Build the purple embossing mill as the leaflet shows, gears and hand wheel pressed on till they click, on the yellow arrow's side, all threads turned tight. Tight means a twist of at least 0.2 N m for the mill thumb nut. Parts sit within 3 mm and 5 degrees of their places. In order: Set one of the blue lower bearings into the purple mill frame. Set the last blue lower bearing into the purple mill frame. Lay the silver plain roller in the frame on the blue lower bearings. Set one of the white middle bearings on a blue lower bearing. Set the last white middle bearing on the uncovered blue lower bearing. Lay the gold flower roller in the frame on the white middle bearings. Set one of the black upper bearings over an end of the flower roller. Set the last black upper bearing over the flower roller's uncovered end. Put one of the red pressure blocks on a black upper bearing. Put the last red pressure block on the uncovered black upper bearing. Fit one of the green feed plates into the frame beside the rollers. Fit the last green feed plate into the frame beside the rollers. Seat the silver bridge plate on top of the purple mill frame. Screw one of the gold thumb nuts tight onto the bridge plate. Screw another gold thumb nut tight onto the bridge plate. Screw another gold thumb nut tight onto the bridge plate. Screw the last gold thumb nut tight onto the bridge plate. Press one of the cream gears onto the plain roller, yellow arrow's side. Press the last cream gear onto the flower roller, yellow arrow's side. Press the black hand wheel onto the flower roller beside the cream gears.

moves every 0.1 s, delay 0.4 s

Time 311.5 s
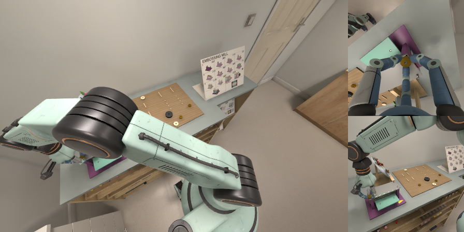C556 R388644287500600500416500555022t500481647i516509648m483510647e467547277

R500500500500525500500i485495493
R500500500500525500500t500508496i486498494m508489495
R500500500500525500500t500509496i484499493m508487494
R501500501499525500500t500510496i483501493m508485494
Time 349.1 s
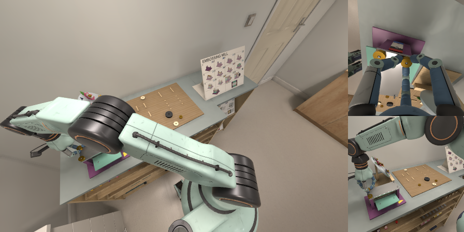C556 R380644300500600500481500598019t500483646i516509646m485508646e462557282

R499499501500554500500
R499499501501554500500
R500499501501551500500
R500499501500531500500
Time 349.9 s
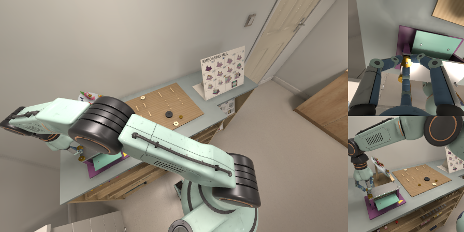C556 R380644300501600500599499513019t500483646i516509646m485509646e462558282

Rt500504499i496497498m504498499
Rt500499500i501500500m499501500
Rt500497500i503501500m498502500
Rt500495500i504502500m496502500
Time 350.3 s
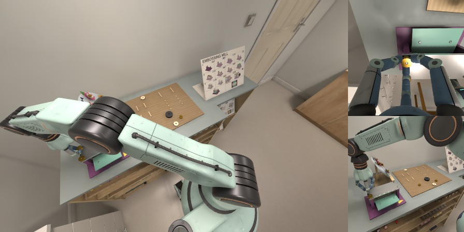C556 R380644300501600500600499503019t500483646i516509646m485509646e461558282

Rt500492500i506503500m494504500
Ri504502500
R500500499t500497500i502501500m497502500
R500500499500496500500
R500500500500477500500
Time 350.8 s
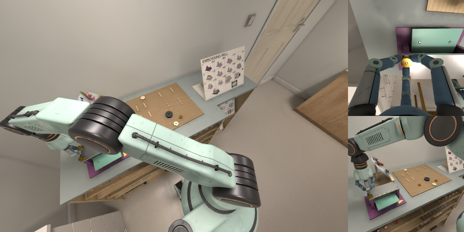C556 R380644300501600500600499503024t500481647i518510646m483510646e461558282

R500500500500457500500
R500500500500448500500
R500500500500445501500
R500500500500446501500
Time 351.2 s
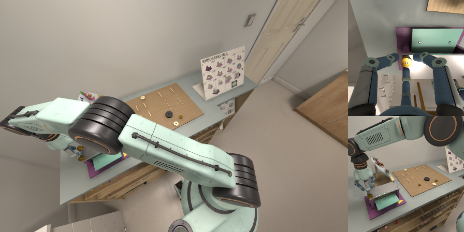C556 R380644300501600500600499506036t500474647i523513646m478513646e461558282

R501499500500446500500
R500500500500446500500
R500500500500446500500
R500500500500446500500
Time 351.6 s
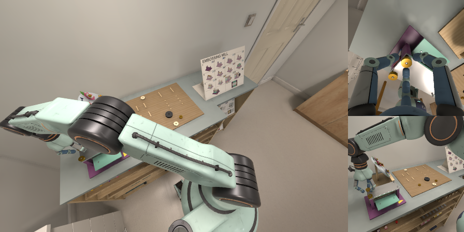C556 R380644300500600501570500571036t500474647i523513646m478513646e462557282

R500500500500446500500
R500500500500445500500
R500500500500445500500
R500500500500446500500
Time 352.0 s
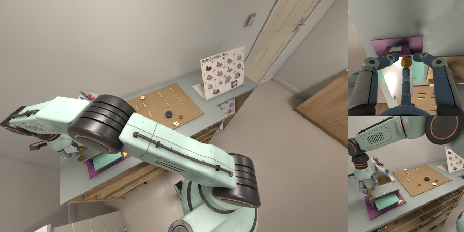C556 R380644300499600500495500600036t500474647i523513646m478513646e462556282

R500500500500446500500
R500500500500446500500
R500500500500446500500
R500500500500446500500
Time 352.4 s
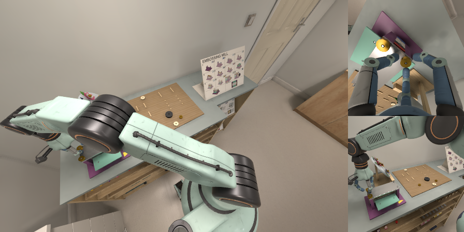C556 R380644300499600499423500564036t500474647i523513646m478513646e462556282

R500500500500446500500
R500500500500445500500
R500500500501445500500
R500500500501446501500
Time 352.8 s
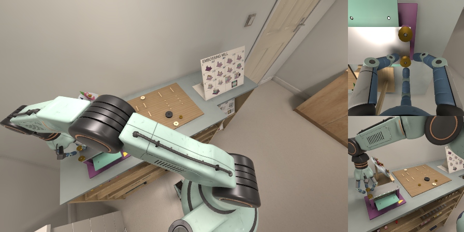C556 R380644300500600499401500486036t500474647i523513646m478513646e462557282

R500500500500446501500
R500500500500446500500
R500500500500446500500
R499500500500446500500
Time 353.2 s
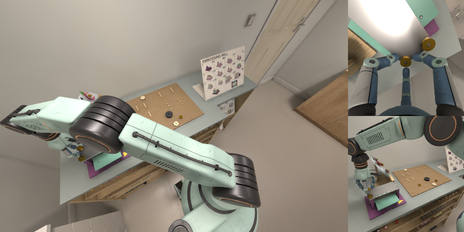C556 R380644300501600499435499424036t500474647i523513646m478513646e462558282

R500500500500446500500
R500500500500446500500
R500500500501450500500
R500500500500469500500
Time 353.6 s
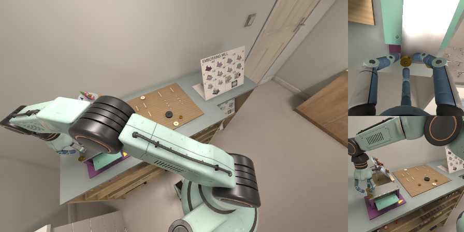C556 R380644300501600499522499403036t500474647i523513646m478513646e462558282

R500500500500489500500
hold
hold
hold
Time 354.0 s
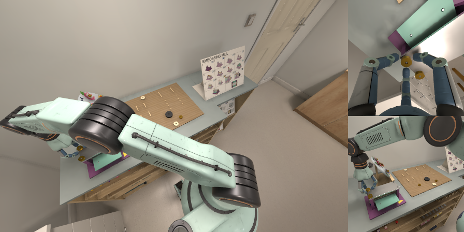C556 R380644300501600500586499448036t500474647i523513646m478513646e461558282

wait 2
Rt500506500i496498500m504497500
R500500500500500501500
Rt500506500
R500500500t500506500i496498500m504498500
R501501500t500505500i496498500m504498500
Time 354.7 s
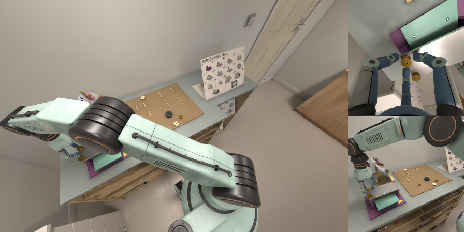C556 R380644300501600500590499457036t500474647i523513646m478513646e461558282

R501501500500503500500t500501500i496498500m504498500
R501501500500523500500t500502499i499499500m501500500
R500501500499543500500t500508496i493496496m507496496
R500500500499552500500t500514494i487493493m513492493
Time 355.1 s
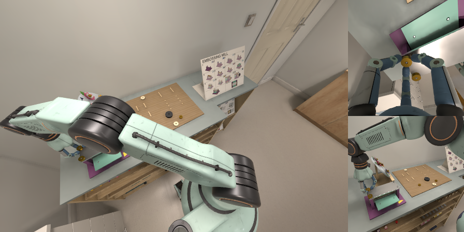C556 R380644300500600500590500457025t500481647i519511646m482510646e462557282

R500500500500555500500t500517492i483491490m516489490
R501500499500554500500
R501499499500554500500i484490491
R501499499500554499500
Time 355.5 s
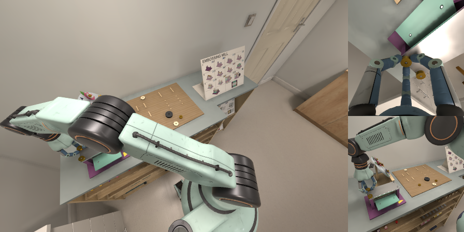C556 R380644300500600500571500429022t500482647i517509647m484510647e462557282

R501499499499555500500
R501500499499554500500
R500500498500553500500
R500499498500554500500
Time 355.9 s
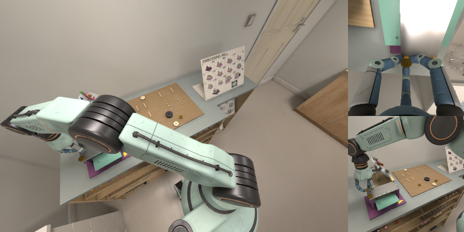C556 R380644300500600500496500400019t500483647i516509646m485509646e462557282

R500499498499554500500
R500499498499554500500
R499499498500554500500
R499499498500554501500
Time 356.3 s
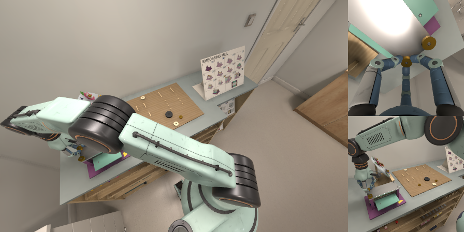C556 R380644300500600500430500428019t500484647i516509646m485509646e462557282

R499499498500554501500
R499499499500554501500
R498499499500555501500
R498499499500555501500
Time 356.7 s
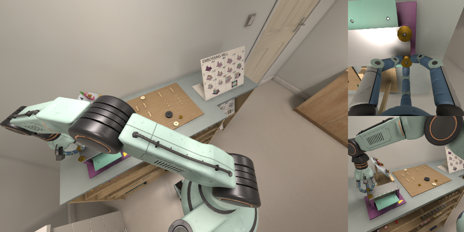C556 R380644300501600500401501513019t500484647i516509646m485509646e462557282

R498499499500554500500
R498499499500554500500
R498499500500554501500
R499499500500554501500
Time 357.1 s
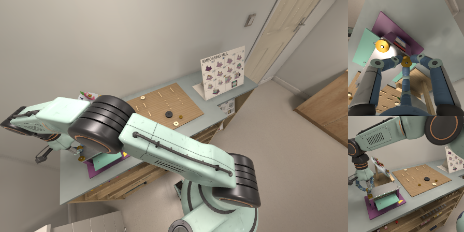C556 R380644300500600500442500582019t500484646i516510646m485509646e462557282

R499499500500553501500
R499499501500554500500t500514493i484488491m515489491
R499499501500555500500
R500499500501554500500
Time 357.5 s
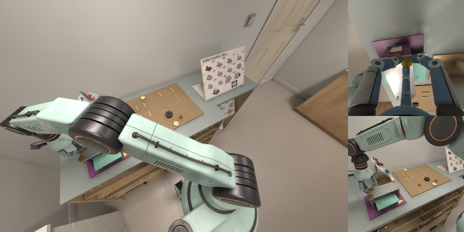C556 R380644300501600500522500598019t500484646i516510646m485509646e462557282

R500499500500550500500i482492490
R500499501500532500500
R500499501500511500500
hold
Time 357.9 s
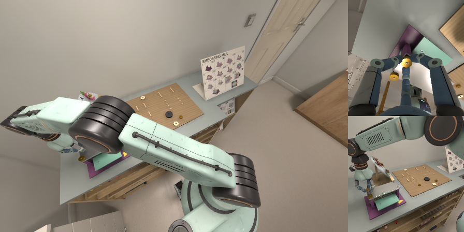C556 R380644300500600499587500550019t500484646i518507646m485509646e462557282

hold
Rt500507497i491496496m508495496
Rt500501500i500499500m501500500
Rt500498500i502501500m498501500
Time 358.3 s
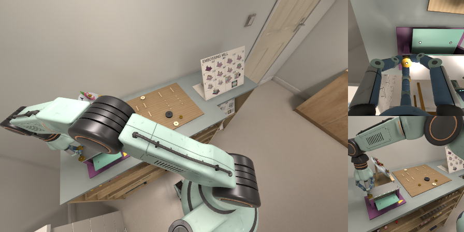C556 R380644300500600500600500504019t500484647i517508646m485508646e462557282

Rt500496500i503502500m497502500
Rt500491499i506504499m494503499
Ri505504500m493504500
Ri502502500m496503500
Rt500499500i500501501
R500500499500488500500
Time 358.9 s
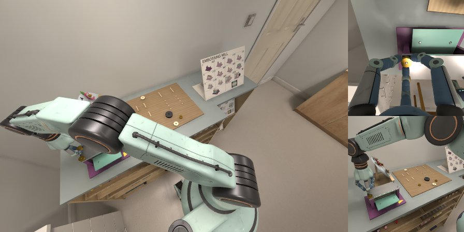C556 R380644300500600500600500504026t500480647i520510646m482510646e462557282

R500500500500466500500
R500500500500451500500
R501500500500446500500
R500500500500446500500
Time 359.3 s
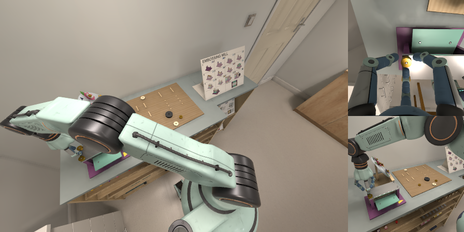C556 R380644300500600500600500507037t500474646i523513647m477513646e462557282

R500500500500445500500
R500501500500445500500
R500500500500446500500
R500500500500447500500
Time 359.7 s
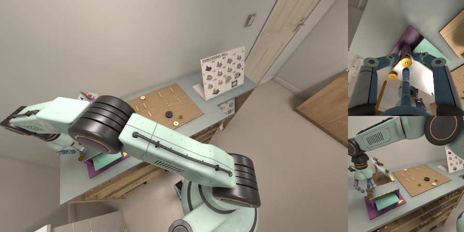C556 R380644300500600500570500571036t500474646i523513647m477513646e462557282

R500500500500446500500
R500500500500445500500
R500500500500445500500
R500500500500447500500
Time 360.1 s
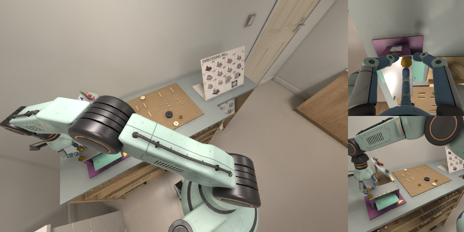C556 R380644300500600500495500600036t500474646i523513647m477513646e462557282

R500500500500447500500
R500500500500446500500
R500500500500445500500
R500500500500446500500
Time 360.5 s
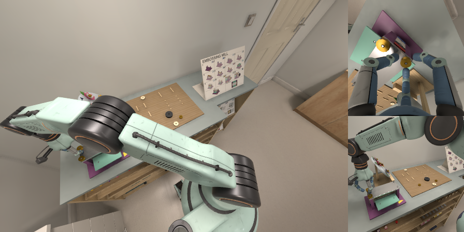C556 R380644300500600500423500564036t500474646i523513647m477513646e462557282

R500500500500446500500
R500500500500446500500
R500500500500446500500
R500500500500446500500
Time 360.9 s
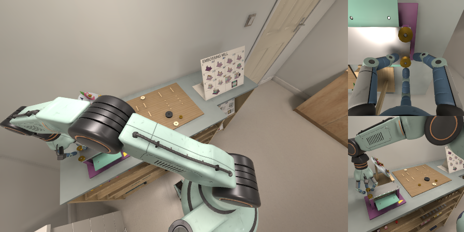C556 R380644300500600500401500487036t500474646i523513647m477513646e462557282

R500500500501447500500
R500500500501446500500
R500500500500445500500
R500500500500446500500
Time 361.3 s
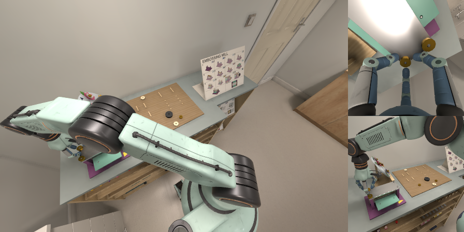C556 R380644300500600499443500418036t500474646i523513647m477513646e462557282

R500500500500447500500
R500500500500447500500
R500500500500445500500
R500500500500458500500
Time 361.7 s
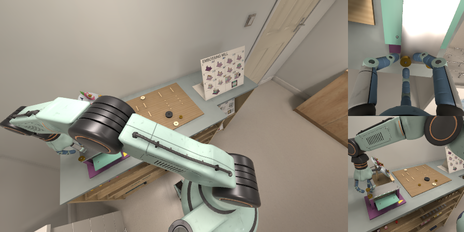C556 R380644300500600500523500403036t500474646i523513647m477513646e462557282

R500500500500481500500
hold
hold
hold
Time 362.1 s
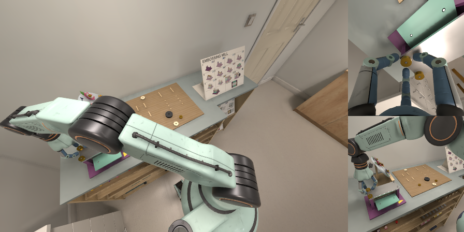C556 R380644300501600500586499448036t500474646i523513647m477513646e462557282

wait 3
Rt500505500i495497499m503498500
hold
Rt500505500i495498500m503498500
Rt500505500i496498500m504498500
Rt500505500i496498500
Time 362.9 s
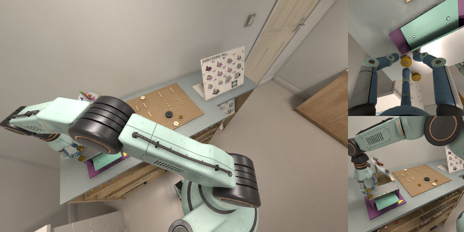C556 R380644300501600500590499456036t500474646i523513647m477513646e462557282

Rt500505500i501500500m504498500
Rt500499500i501500500
Rm504498500
Rm504498500
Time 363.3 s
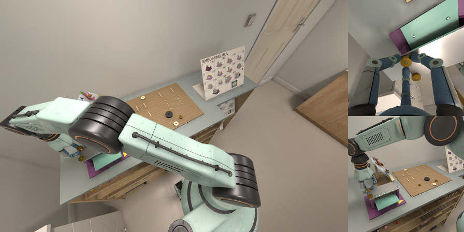C556 R380644300501600500590499456026t500480646i518510647m481511646e462557282

Rt500503499i498499499m500499500
Rt500507498i493496497m505497497
Rt500508497i491495496m507496496
Rt500506498i493496497m506496497
Rt500507497i492495496m507496496
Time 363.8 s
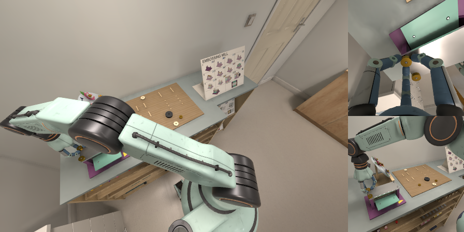C556 R380644300501600500590499456024t500480647i519510647m485509647e462557282

R500500501t500508497i491494496m509495496
hold
R500500500500511500500
R500500500500530500500
R500500501500543500500
R500500501500548500500t500508496i490495495m508493495
R500500500500549500500t500509496i488495494m510492494
R500500500500548500500t500510495i487494493m511491493
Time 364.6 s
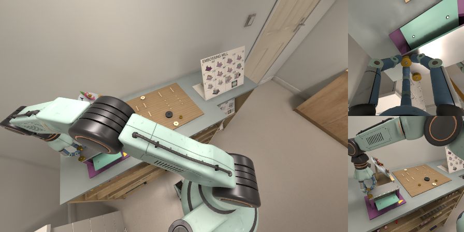C556 R380644300501600500587499450020t500482647i517510646m486509646e462558282

R501500500500548500500t500511495i487493493
R501500500500548500500
R500500500500548500500
R500500500500548500500
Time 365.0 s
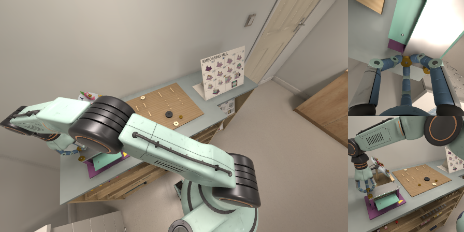C556 R380644300500600500534500406020t500482646i517510646m486509646e462558282

R500500500500549500500
R500500499499548500500
R500500499499548500500
R500500499500548500500
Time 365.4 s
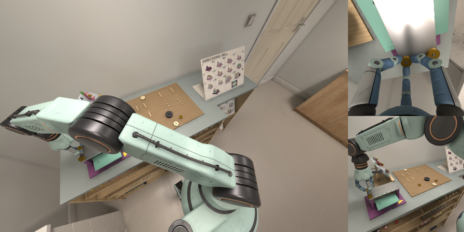C556 R380644300500600500462500407020t500483646i516510646m486509646e462557282

R500500499500549500500
R500500499500549501500
R500500499500542501500
R499500499499532500500
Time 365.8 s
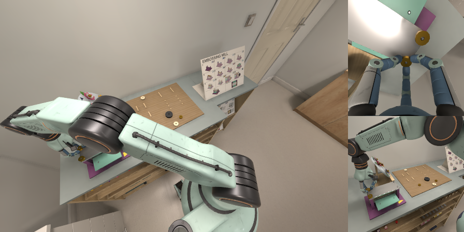C556 R380644300500600500410500457020t500482646i516510646m486509646e462557282

R499500499499527500500
R499500499500525501500i487494494m511490493
R499500499500524501500
R499500499500524500500
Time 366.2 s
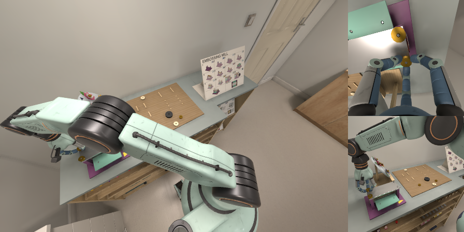C556 R380644300500600501403500526020t500483646i516510646m486509646e462557282

R499500499500524500500
R499500499500525501500i486496494m510488493
R499500499500525501500
R498500499500524500500i485498494m508487494
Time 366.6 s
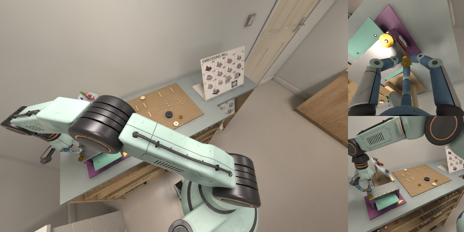C556 R380644300500600500421500561020t500483646i517509646m486510646e462557282

R498500499500525500500
R498500499500525501500
R498500500500524501500i485499494m510487493
R498500501500525500500
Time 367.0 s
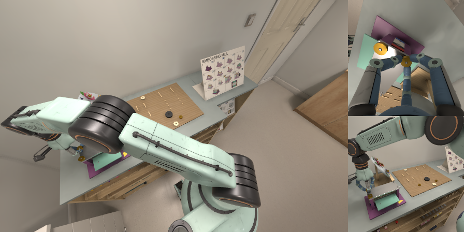C556 R380644300500600500448500585020t500483646i517508646m487511646e462557282

R499500501500525500500i486501495m510488493
R500500500500524500500
R500500500500525500500i486504495
R500500500500525500500i486506495m509484492
